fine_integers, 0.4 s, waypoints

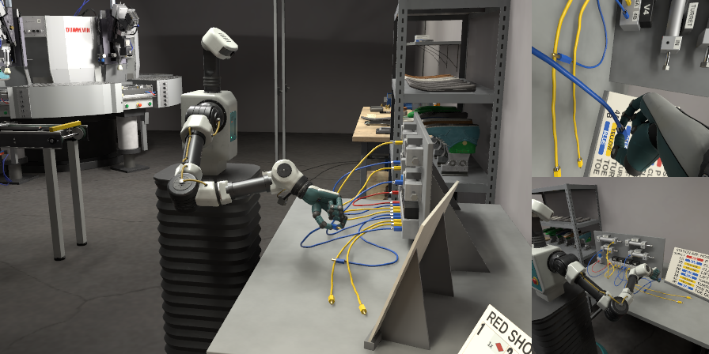R 507 -511 148, 40 -65 -65, 83 56 -6, 3, tips 17 34 106, 19 58 108, 7 45 63, -11 43 55, -22 42 51. Base. Camera 634 -2028 651, -21 95 -22, 98 21 -1
50680,-51094,14776,10693,20846,-5651,268,1684,3412,10626,1897,5848,10776,674,4514,6281,-1054,4281,5550,-2219,4166,5088,0,0,0

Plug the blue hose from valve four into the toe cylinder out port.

53209,-42545,18509,7878,21999,-4091,0,1984,5413,9327,2197,4048,9476,676,4513,6290,-985,4312,5499,-2176,4154,5115,0,-11,2
